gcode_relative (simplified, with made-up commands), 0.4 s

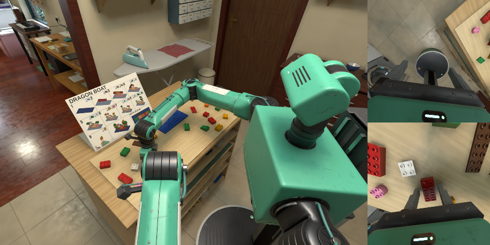R 561 -167 32, 0 0 -100, 3 -100 0, 50. L 412 177 253, 0 0 -100, 10 -99 0, 110. Base. Camera 354 414 792, 6 -76 -65, -99 -10 3

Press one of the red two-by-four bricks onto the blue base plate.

T1 G91 G1 X0.1 Y-0.2 Z-3.5
